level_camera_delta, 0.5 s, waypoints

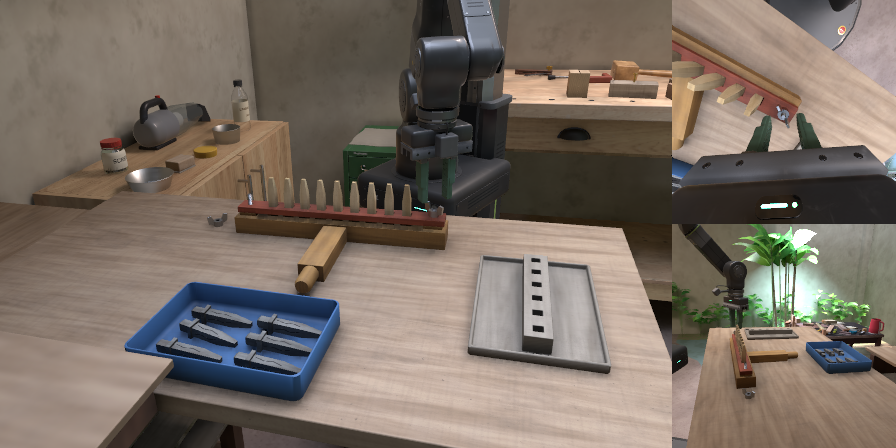R 157 373 933, 0 100 0, 95 0 32, 36. Base. Camera 469, -2 41 91, 100 4 0

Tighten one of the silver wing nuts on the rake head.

R500526499500416501500 B500500500
